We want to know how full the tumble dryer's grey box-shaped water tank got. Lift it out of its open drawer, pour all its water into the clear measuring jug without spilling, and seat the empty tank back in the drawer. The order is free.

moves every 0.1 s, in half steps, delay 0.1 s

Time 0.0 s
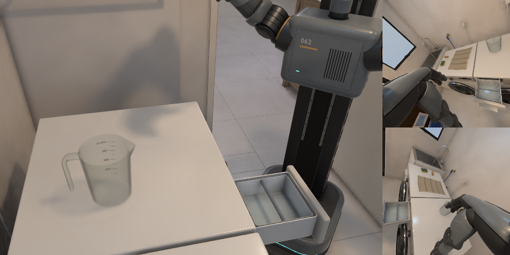C534 R527551476500600500446500416096t517487622i529606624m506607625r482607621e516552567 L605550427499600500553501585096t517513622i529394623m506393625r482393621e691553456

hold
R493504495t500506502i499494501m500494500r501494500
R482508487t500511502i499489501m500488500r501488500
R464518471t500511501i499489501m500488500r501488500
R446530458498500501500t500511500i499488500m500488500r501489500
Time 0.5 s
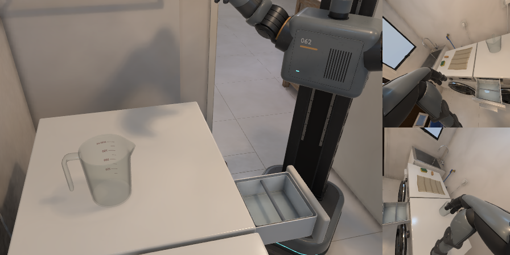C534 R524552474500600500446500416087t517495624i528597625m506599625r483598621e515553567 L605550427499600500553501585096t517513622i529394623m506393625r482393621e691553456

R434538449496502502500t500510500i499488500m500488500r501488500
R425542444495504503500t500511500i499489500m500488500r501488500
R424544443493504504500t500506500i500498500m500499500r501494500
R424544443492504506500t501518499i499492500m500496500r500496500
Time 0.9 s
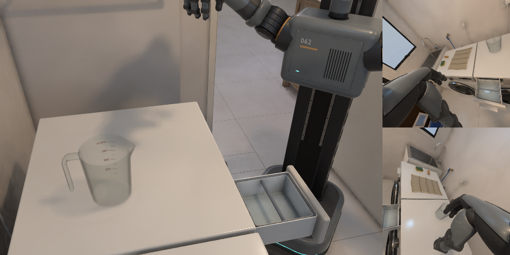C534 R510560463498600498445497417061t517507624i527584625m506585625r484584621e513556563 L605550427499600500553501585096t517513622i529394623m506393625r482393621e691553456

R426546442490504507500t500503500i500497500m500496500r500498500e492514481
R426548442490504507500t500502500i500498500m500498500e492514481
R427550444490504507500t500515498i499490499m500492499e491518480
R428554445489506508500t500498500i500501500m500499500r500499500
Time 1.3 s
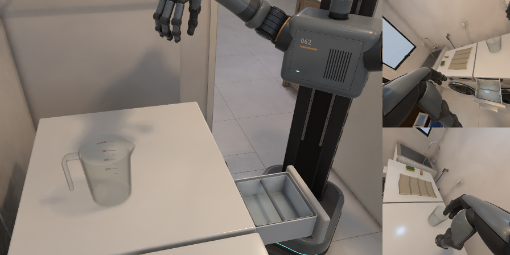C534 R491572449493599492443489419049t517516624i527580625m506582625r484582621e510560556 L605550427499600500553501585096t517513622i529394623m506393625r482393621e691553456

R429556447488506507500i500501500
R431558446489504506500
R432562448490504507500
R435566450490504507500
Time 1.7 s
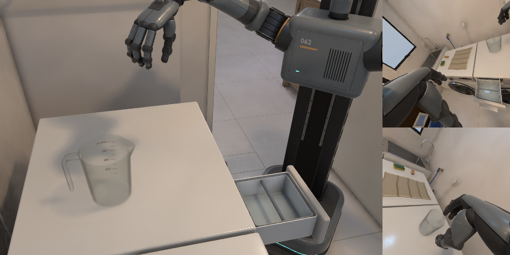C534 R478583439489598486441482421051t517513624i527580625m506581625r484581621e509564551 L605550427499600500553501585096t517513622i529394623m506393625r482393621e691553456

R439572453491504505500
R443576456493504504500
R453580462495502503500
R464580471495502503500
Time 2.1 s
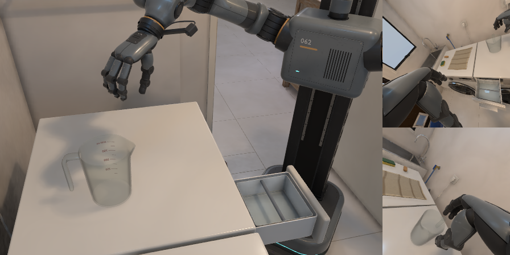C534 R464601428485597481440476424052t517512624i527581625m506581625r484581621e507573542 L605550427499600500553501585096t517513622i529394623m506393625r482393621e691553456

R480568483
R492550493
R499526498
R500510500
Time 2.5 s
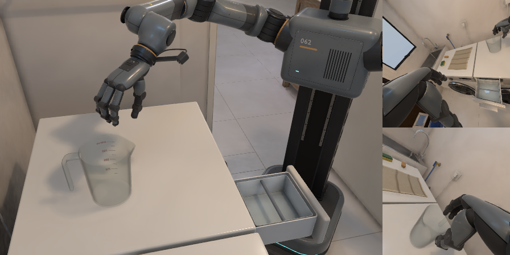C534 R461613426484597480439474425052t517512624i527581625m506581625r484581621e505577540 L605550427499600500553501585096t517513622i529394623m506393625r482393621e691553456

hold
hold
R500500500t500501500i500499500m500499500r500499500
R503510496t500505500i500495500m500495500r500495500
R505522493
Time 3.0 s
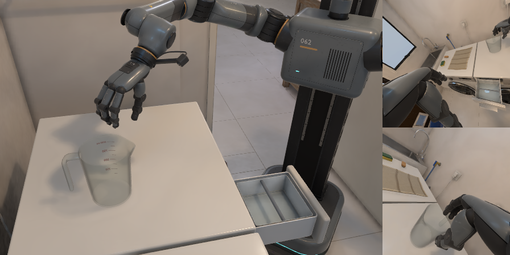C534 R461614425484597480439474425050t517513624i527579625m506580625r484580621e505578540 L605550427499600500553501585096t517513622i529394623m506393625r482393621e691553456

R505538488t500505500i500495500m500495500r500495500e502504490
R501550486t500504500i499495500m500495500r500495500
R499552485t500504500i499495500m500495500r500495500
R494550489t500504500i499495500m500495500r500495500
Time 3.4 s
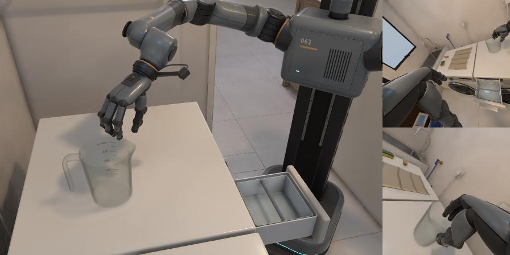C534 R461622423484597480439474425039t517518624i526574625m506574625r485574621e505579538 L605550427499600500553501585096t517513622i529394623m506393625r482393621e691553456

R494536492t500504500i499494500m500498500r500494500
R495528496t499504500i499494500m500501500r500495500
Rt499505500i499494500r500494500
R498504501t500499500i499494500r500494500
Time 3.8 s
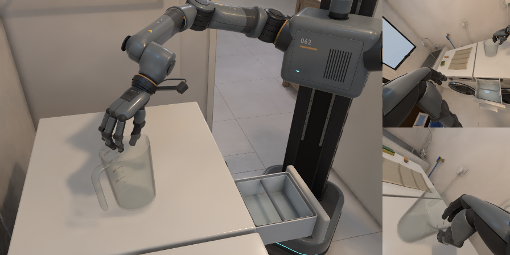C534 R460630421484597480439474425029t517523624i525566625m506573625r486567621e505583536 L605550427499600500553501585096t517513622i529394623m506393625r482393621e691553456

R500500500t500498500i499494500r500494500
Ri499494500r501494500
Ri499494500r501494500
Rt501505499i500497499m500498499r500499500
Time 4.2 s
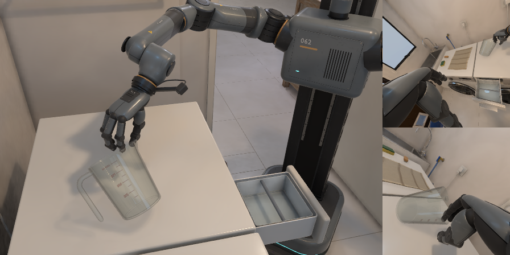C534 R460630421484597480439474425028t516522624i525559625m506573625r486560621e505583536 L605550427499600500553501585096t517513622i529394623m506393625r482393621e691553456

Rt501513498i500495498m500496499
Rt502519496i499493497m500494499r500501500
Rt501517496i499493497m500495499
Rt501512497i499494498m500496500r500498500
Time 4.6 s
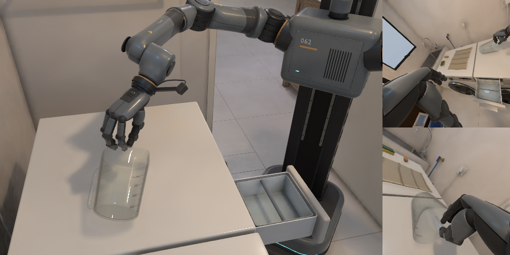C534 R460630421484597480439474425009t518535621i524553623m506568624r486560621e505583536 L605550427499600500553501585096t517513622i529394623m506393625r482393621e691553456

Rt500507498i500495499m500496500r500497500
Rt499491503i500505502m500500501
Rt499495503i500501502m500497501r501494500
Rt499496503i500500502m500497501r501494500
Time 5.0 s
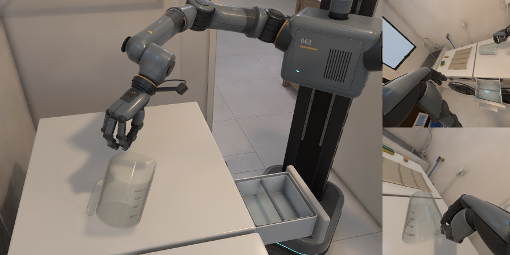C534 R460630421484597480439474425008t517535622i524554624m506565624r487557621e505583536 L605550427499600500553501585096t517513622i529394623m506393625r482393621e691553456

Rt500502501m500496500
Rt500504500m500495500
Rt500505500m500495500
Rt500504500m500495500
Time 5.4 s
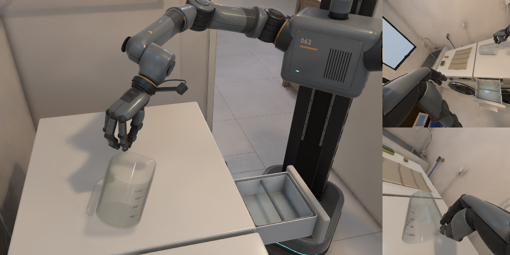C534 R460630421484597480439474425002t517538623i524552625m506560625r487552621e505583536 L605550427499600500553501585096t517513622i529394623m506393625r482393621e691553456

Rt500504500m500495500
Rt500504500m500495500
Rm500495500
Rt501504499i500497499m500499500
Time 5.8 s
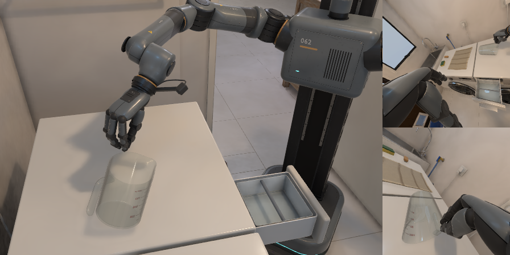C534 R460630421484597480439474425000t516541624i524553625m506554625r487552621e505583536 L605550427499600500553501585096t517513622i529394623m506393625r482393621e691553456

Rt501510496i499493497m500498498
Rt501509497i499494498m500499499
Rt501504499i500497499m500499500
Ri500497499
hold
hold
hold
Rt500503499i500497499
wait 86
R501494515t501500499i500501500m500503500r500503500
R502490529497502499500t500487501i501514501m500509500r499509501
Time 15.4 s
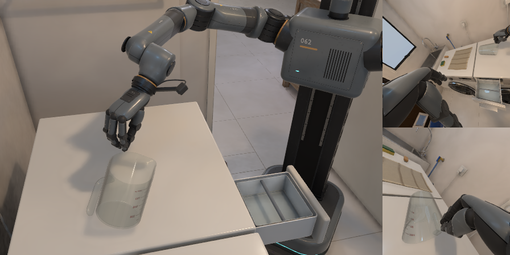C534 R460630421484597480439474425000t516542624i524553625m506553625r487552621e505583536 L605550427499600500553501585096t517513622i529394623m506393625r482393621e691553456

R502490533486510494500t500473501i502523501m500526501r498527501
R503492532476516488500t500469500i503531500m500529500r497530500
R505496531472518485500i502520499
R509500529472518485500i501511498m500510499r499510498
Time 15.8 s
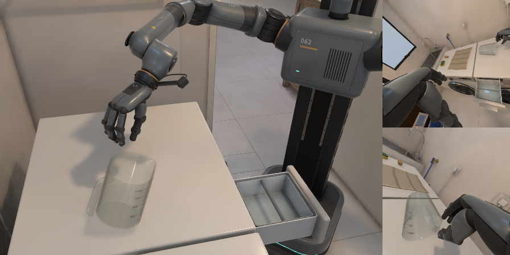C534 R461628427486595471434470432037t516521625i526573626m506574625r485574623e503580545 L605550427499600500553501585096t517513622i529394623m506393625r482393621e691553456

R513506525472518485500r500503499
R517510520472518485500
R520516512469520485500
R522522507471520484500
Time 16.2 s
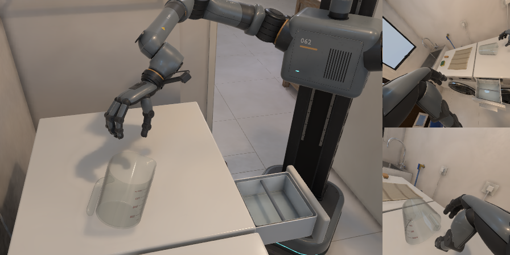C534 R464628432491586450421463451058t516509623i527584624m506584625r484584621e502579556 L605550427499600500553500585096t517513622i529394623m506393625r482393621e691553456

R521524500472520485500
R519522497470520486500
R519522497470520486500
R519522497472518485500
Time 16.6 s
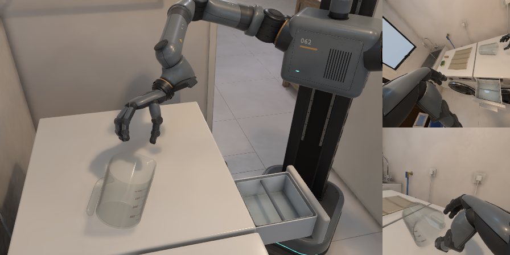C534 R468633432491574434411464472059t516509623i527584624m506584625r484584621e500583557 L605550427499600500553501585096t517513622i529394623m506393625r482393621e691553456

R520520494470518486500
R520522494470520486500
R520524494469520485500
R520524491472518485500e499518478
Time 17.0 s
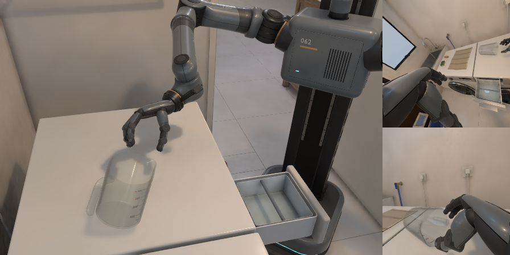C534 R473637430488559420405469492059t516509623i527584624m506584625r484584621e499589555 L605550427499600500553501585096t517513622i529394623m506393625r482393621e691553456

R518522491477514487500e512472458
R509514495485512492500e525434444
R501506497488510495500e528436447
R500506500488510495500e526454455
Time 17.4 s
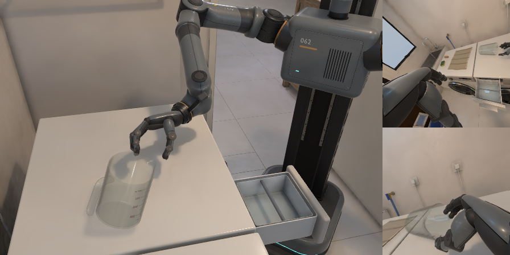C534 R475641429484548413403476505059t516509623i527584624m506584625r484584621e503580545 L605550427500600500553501585096t517513622i529394623m506393625r482393621e691553456

R501510497487510493500e522472457
R503518494481514490500e523486449
R508522489476516488500e521502446
R506520486479514491500e517510455
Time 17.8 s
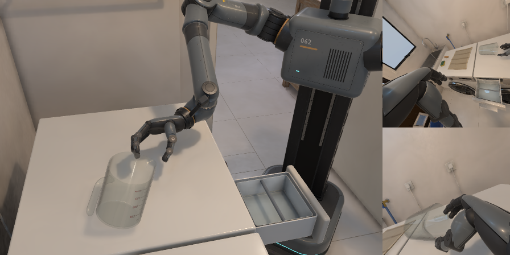C534 R476643428480539410403482514059t516509623i527584624m506584625r484584621e507577537 L605550427499600500553501585096t517513622i529394623m506393625r482393621e691553456

R503516489487510493500e512512467
R500508496494506497500e507506483
hold
hold
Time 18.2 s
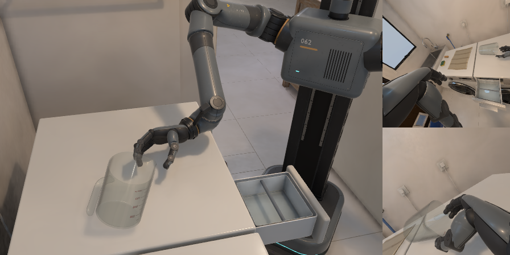C534 R476646425475530408403489523059t516509623i527584624m506584625r484584621e509578530 L605550427499600500553501585096t517513622i529394623m506393625r482393621e691553456

R500500500
R501500497t501504500i500497500m500497500r500497500
R501498486t501507500i499494500m500495500r500495500
R504496473m500495500
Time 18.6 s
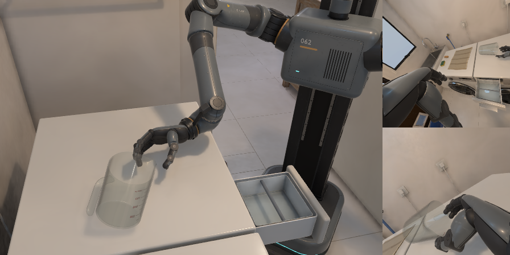C534 R476646425475530408403489523056t517510623i527583624m506583625r484583621e510579529 L605550427499600500553501585096t517513622i529394623m506393625r482393621e691553456

R503496455t500505500i500495500m500495500r500495500
R502498444t500504500i500495500m500495500r500495500
R501500450m500495500r500495500
R500500466t500503500i500496500m500495500r500495500
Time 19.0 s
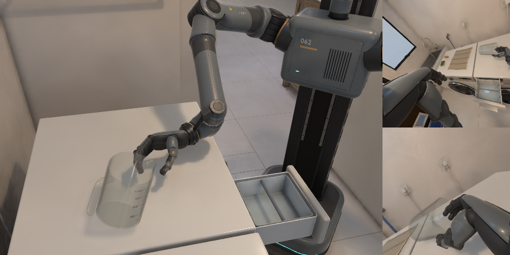C534 R477645416475530408403489523044t517516623i526577624m506577625r485577621e512581524 L605550427499600500553501585096t517513622i529394623m506393625r482393621e691553456

R501500484t500503500i500496500m500495500r500495500
Rt500504500i500496500m500495500r500495500
R503500501i500496500m500495500r500495500
Rt500504500i500496500m500495500r500495500
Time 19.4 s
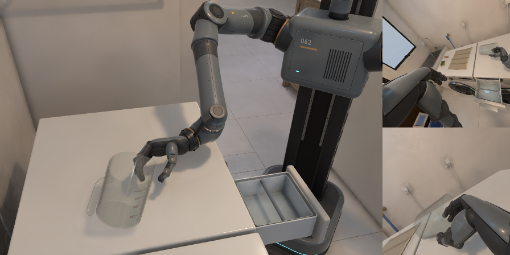C534 R477645412475530408403490523034t517520623i526571624m506570625r485571621e514583520 L605550427499600500553501585096t517513622i529394623m506393625r482393621e691553456

R504500498t500504500i500496500m500495500r500495500
Rt500504500i500496500m500495500r500495500
R503500501t500504500i500496500m500495500r500495500
Rt500504500i500496500m500495500r500495500
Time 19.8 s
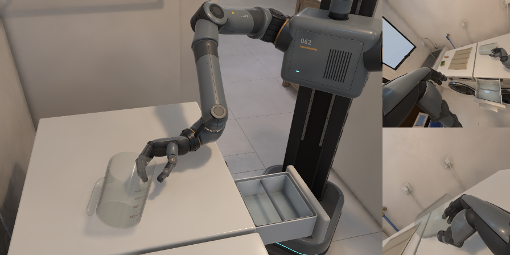C534 R478645412475530408403489523025t517525623i525567624m506564625r486565621e514583520 L605550427499600500553501585096t517513622i529394623m506393625r482393621e691553456

Rt500504500i500496500m500495500r500495500
R500498500t500504500i500496500m500495500r500495500
Rt500504500i500496500m500495500r500495500
Rt500504500i500496500m500495500r500495500
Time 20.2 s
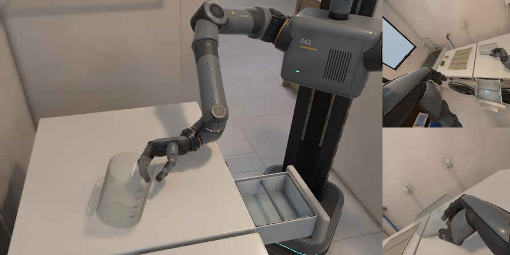C534 R478645412475530408403489523016t517528623i525563624m506559625r486560621e514583520 L605550427499600500553501585096t517513622i529394623m506393625r482393621e691553456

Rt500504500i500496500m500495500r500495500
Rt499504500i500496500m500495500r501494500
Rt499500500i500496500r500499500
Ri500495500r500500499
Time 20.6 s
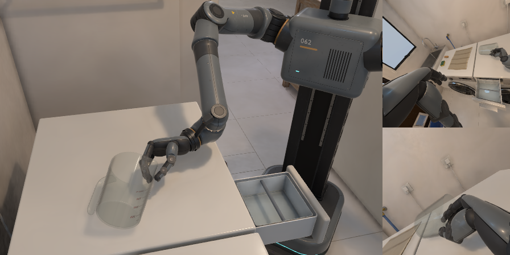C534 R478645412475530408403489523007t517532624i524557625m506552625r487555622e514583520 L605550427499600500553501585096t517513622i529394623m506393625r482393621e691553456

Ri500495500
Rt500503500i500498500r500498499
Rt501511497i500497498m500497498r500498499
Rt502515496i500496497m500496498
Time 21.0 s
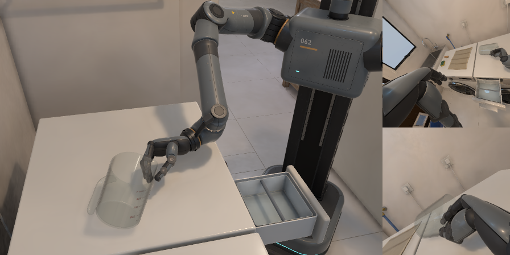C534 R478645412475530408403489523004t517532624i524553625m506551625r487555621e514583520 L605550427499600500553501585096t517513622i529394623m506393625r482393621e691553456

Rr500498499
Rt502515495i500496498m500495498r500497499
Rt502518494i499494498m500494497r500496498
Rt502521492i499492497m500493496r500495498
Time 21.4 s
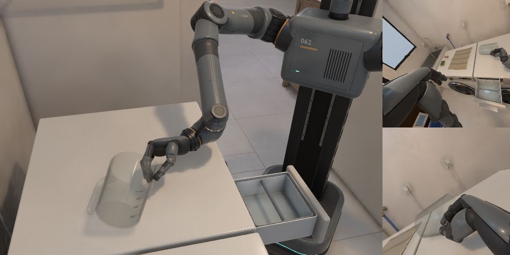C534 R478645412475530408403489523000t517535623i524551623m506551625r487556621e514583520 L605550427499600500553501585096t517513622i529394623m506393625r482393621e691553456

Rt503523491i499491496m500492496
Rt503525489i499490495m500491495
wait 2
R498496501503498501500
R499488503508496503500
R500476504515494503500
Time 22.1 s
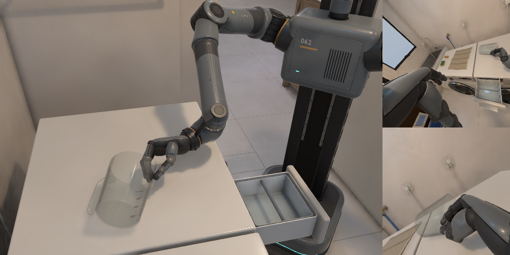C534 R478645412476532408403488521000t517536623i524551623m506551624r487555621e514583520 L605550427499600500553501585096t517513622i529394623m506393625r482393621e691553456

R501466506521492505500
R504458512525490505500
R506456515528488506500t503521492m500492496
R506458520529488507500t502517494i499491496m500493497r500498499e505448531
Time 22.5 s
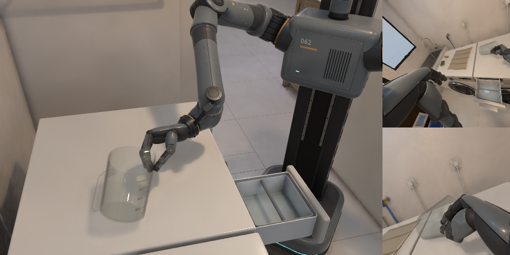C534 R478638414480546413403482513000t517537623i524552623m506550624r487553620e513576525 L605550427499600500553500585096t517513622i529394623m506393625r482393621e691553456

R507464526530488509500t502519492i499489495m500493496
R509466529530486509500t502522491i499487494m500492496
R510468531529488507500t502524490i499486494
R511472533529488507500i499485493e497472542
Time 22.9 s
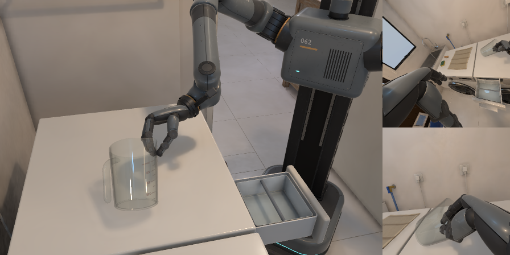C534 R480631420484563424403474499000t517537623i524553624m506550624r487552620e514565532 L605550427499600500553500585096t517513622i529394623m506393625r482393621e691553456

R511476537530488509500t502523490e490482546
R512480539530486509500r500499500e488490549
R512480539529486507500e489492547
R513482541531486506500e493490542
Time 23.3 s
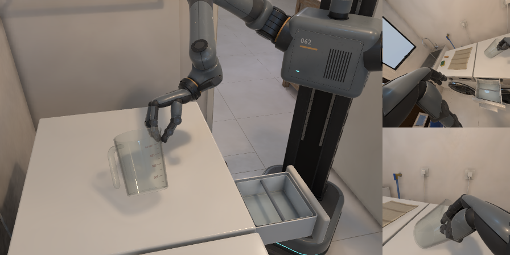C534 R482626429486579440406470482000t518537622i524554624m506550624r487553620e512560544 L605550427499600500553500585096t517513622i529394623m506393625r482393621e691553456

R513482541530488509500e499486537
R513484541530488509500e498494535
R512486539530488509500t501522491i499484492r500497499e494502535
R511488537530486509500
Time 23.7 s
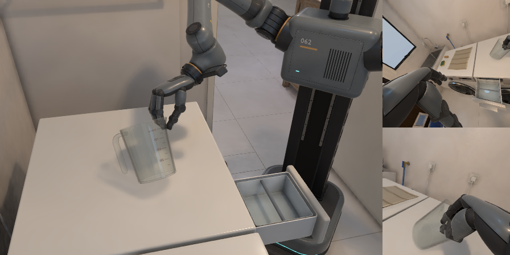C534 R485623438485589458410470467000t518537622i524554624m506550624r487553620e512559552 L605550427499600500553501585096t517513622i529394623m506393625r482393621e691553456

R512490536531486508500
R512492535529488507500
R512494532529488507500
R510496528530488509500
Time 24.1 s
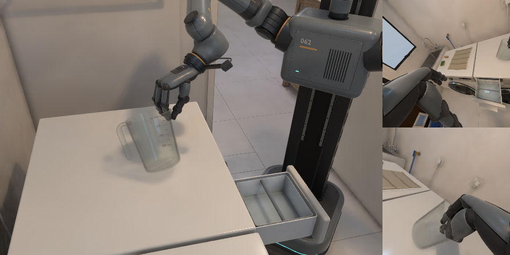C534 R487622446484595474415473455000t517537623i524554624m506550624r487552620e512558556 L605550427499600500553501585096t517513622i529394623m506393625r482393621e691553456

R509496525530488509500
R507500521530488509500
R507502517530488509500
R506502511529488507500
